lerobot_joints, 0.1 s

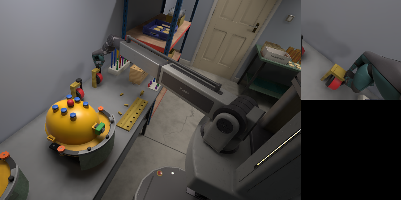R joints 24 87 290 18 -54 -32, 861 -302 163, 0 -1 -100, 100 1 0, 1, tips 15 32 121, 16 64 122, 7 32 76, -8 29 70, -16 29 62. Torso joints 689. Base. Camera 244 534 782, 18 -74 -65, -91 -38 18
{"j1.pos": 24.4, "j2.pos": 86.6, "j3.pos": 289.8, "j4.pos": 18.0, "j5.pos": -53.6, "j6.pos": -31.8, "grip.pos": 1, "thumb_x.pos": 15.3, "thumb_y.pos": 32.1, "thumb_z.pos": 120.8, "index_x.pos": 15.5, "index_y.pos": 63.7, "index_z.pos": 122.2, "middle_x.pos": 6.8, "middle_y.pos": 31.7, "middle_z.pos": 75.6, "ring_x.pos": -7.9, "ring_y.pos": 28.6, "ring_z.pos": 70.3, "little_x.pos": -16.2, "little_y.pos": 28.7, "little_z.pos": 62.0, "t1.pos": 688.8, "forward.pos": 0.0, "left.pos": 0.0, "turn_left.pos": 0.0}

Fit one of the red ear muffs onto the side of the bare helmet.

{"j1.pos": 24.6, "j2.pos": 87.5, "j3.pos": 285.3, "j4.pos": 18.0, "j5.pos": -54.5, "j6.pos": -31.8, "grip.pos": 0, "thumb_x.pos": 17.5, "thumb_y.pos": 52.1, "thumb_z.pos": 112.6, "index_x.pos": 19.1, "index_y.pos": 41.8, "index_z.pos": 115.3, "middle_x.pos": 6.9, "middle_y.pos": 31.9, "middle_z.pos": 75.7, "ring_x.pos": -8.1, "ring_y.pos": 28.5, "ring_z.pos": 68.2, "little_x.pos": -15.4, "little_y.pos": 29.0, "little_z.pos": 64.0, "t1.pos": 688.8, "forward.pos": 0.0, "left.pos": -0.1, "turn_left.pos": 0.0}
